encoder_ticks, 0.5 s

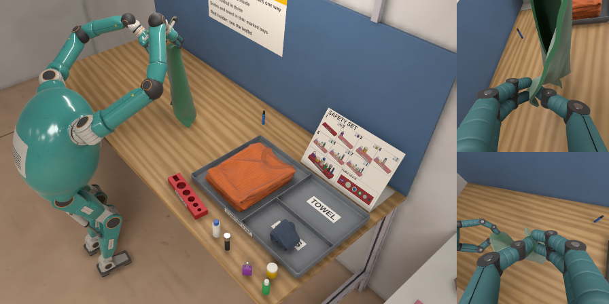R joints 134 54 -60 71 -86 88 -59, 609 -79 486, 55 33 -77, 40 -91 -11, 0, tips 0 -6 143, 12 6 145, -12 8 145. L joints 118 67 -64 89 -73 64 -119, 605 77 356, 42 -56 -71, -91 -24 -34, 0, tips 0 8 143, 12 -9 145, -12 -10 145. Torso joints 428. Base. Camera -298 -1716 1488, 44 59 -68, 80 -60 -1
3569,2666,1368,2853,1070,3050,1374,0,0,-6,143,12,6,145,-12,8,145,3385,2805,1314,3064,1216,2781,694,0,0,8,143,12,-9,145,-12,-10,145,428,0,0,2048

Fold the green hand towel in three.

3572,2679,1361,2887,1058,3054,1577,0,0,9,134,12,-6,139,-12,-6,139,3422,2817,1311,3071,1192,2822,705,0,0,-8,135,12,4,140,-12,3,140,428,0,0,2048
